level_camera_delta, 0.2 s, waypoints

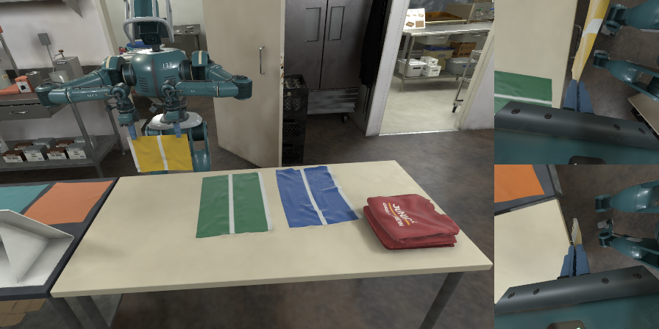R -541 540 1134, 0 100 -1, -4 1 100, 3. L -335 536 1131, 1 100 1, -2 -1 100, 2. Base. Camera 1524, -3 53 85, 100 5 0

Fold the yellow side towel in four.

R500528508500500500503 L500527507501500500498 B500500500
